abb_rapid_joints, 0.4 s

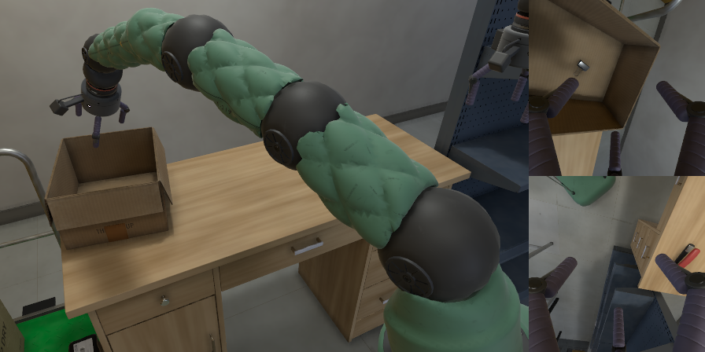R joints -32 23 21 79 -18 69 40, 492 51 379, 0 0 -100, 0 100 0, 102. L joints 63 47 0 45 -14 41 -60, 371 929 247, 20 47 -86, -3 88 47, 102. Torso joints 255. Camera -299 257 697, 77 27 -57, 33 -94 0
T_ROB_R: MoveAbsJ [-32.2,23.4,20.9,78.8,-18.1,68.9,40.4], vmax, fine, tool0;
T_ROB_R: g_MoveTo 101.9;
T_ROB_L: MoveAbsJ [63.2,46.7,-0.4,44.5,-13.6,40.9,-60.2], vmax, fine, tool0;
T_ROB_L: g_MoveTo 101.5;
Set_torso [254.5];

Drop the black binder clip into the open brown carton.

Stop;
